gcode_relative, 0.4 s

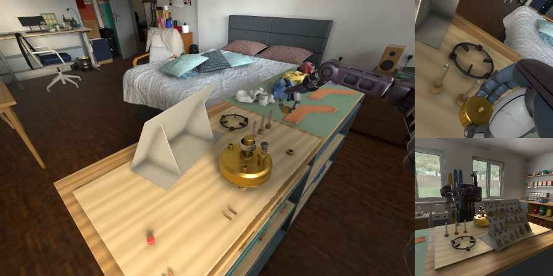R 285 -612 185, 10 13 -99, 80 -60 0, 29, tips 12 19 104, 20 61 105, 5 60 105, -9 36 47, -19 36 43. Base. Camera 418 204 573, 20 -79 -58, -97 -24 -1

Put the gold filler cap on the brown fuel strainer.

G91 G1 X66.1 Y83.9 Z-6.9 A0.0 B0.1 C41.1 S14.1
